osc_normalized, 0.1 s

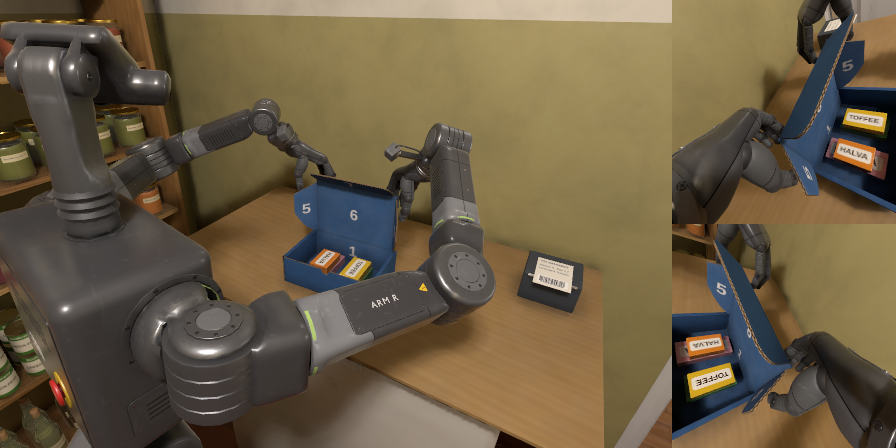R 604 -83 1057, -9 9 -99, 57 82 3, 46, tips 15 16 125, 21 78 126, 4 77 125, -13 78 121, -27 81 109. L 553 138 1056, -4 -12 -99, -88 48 -2, 47, tips 14 -15 125, 21 -77 125, 4 -78 125, -13 -78 121, -27 -80 109. Base. Camera -101 -500 1469, 66 57 -49, 66 -75 1

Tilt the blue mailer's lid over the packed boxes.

[-0.018, 0.039, -0.004, 0.001, -0.012, 0.021, 0.04, 0.000, 0.000, 0.000, 0.000, 0.000, 0.000, 0.000, 0.000, 0.000, 0.000, 0.000, 0.000, 0.000, 0.000, 0.000, 0.000, -0.047, -0.001, 0.002, -0.017, -0.023, 0.03, 0.000, 0.000, 0.000, 0.000, 0.000, 0.000, 0.000, 0.000, 0.000, 0.000, 0.000, 0.000, 0.000, 0.000, 0.000, 0.000, 0.000, 0.000]
